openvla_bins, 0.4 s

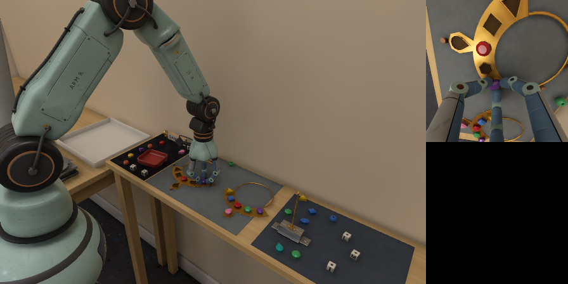R -29 120 966, 0 88 47, 84 -25 48, 14, tips 0 -18 146, 12 7 146, -12 6 146. Camera 608, 0 -86 -50

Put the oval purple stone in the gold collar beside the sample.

128 130 129 128 128 128 36 128 119 131 135 134 131 121 134 131
